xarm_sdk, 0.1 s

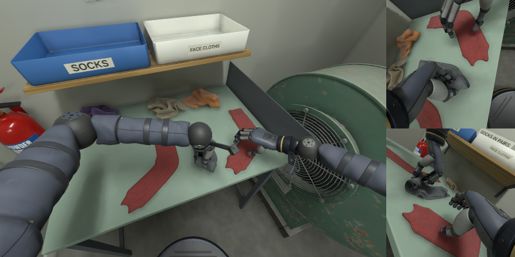R 503 -210 858, 26 38 -88, 50 73 47, 62, tips 15 8 124, 21 85 125, 4 85 125, -12 86 122, -28 88 109. L 444 -52 843, -24 10 -97, -88 39 26, 10, tips 16 -32 126, 21 -58 126, 4 -56 126, -13 -51 122, -28 -52 110. Base. Head 0 49. Camera 128 0 1399, 66 0 -75, 0 -100 0
right.set_servo_cartesian([503.4, -209.6, 857.8, 152.2, 0.1, 145.8])
right.set_gripper_position(550)
right.move_thumb(15.2, 8.0, 124.3)
right.move_index(20.8, 85.1, 125.0)
right.move_middle(4.1, 85.2, 125.2)
right.move_ring(-12.2, 85.8, 121.9)
right.move_little(-27.8, 87.8, 109.4)
left.set_servo_cartesian([444.2, -52.3, 843.0, 164.9, -0.4, -113.6])
left.set_gripper_position(91)
left.move_thumb(15.7, -31.6, 125.6)
left.move_index(21.2, -57.8, 126.0)
left.move_middle(3.7, -56.0, 125.6)
left.move_ring(-13.0, -50.6, 121.5)
left.move_little(-27.7, -52.0, 109.6)
base.move(0.0, 0.0, 0.0)
head.move(0.0, 48.6)

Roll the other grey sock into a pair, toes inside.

right.set_servo_cartesian([503.4, -209.6, 857.6, 152.2, 0.1, 145.9])
right.set_gripper_position(547)
right.move_thumb(15.3, 7.3, 124.7)
right.move_ring(-12.1, 86.4, 121.8)
right.move_little(-27.7, 88.0, 109.4)
left.set_servo_cartesian([447.1, -53.6, 844.6, 156.2, -0.2, -112.1])
left.set_gripper_position(0)
left.move_thumb(15.6, -37.4, 124.3)
left.move_index(21.0, -54.9, 125.2)
left.move_middle(4.1, -54.0, 124.6)
left.move_ring(-12.8, -49.6, 121.1)
head.move(0.1, 48.5)
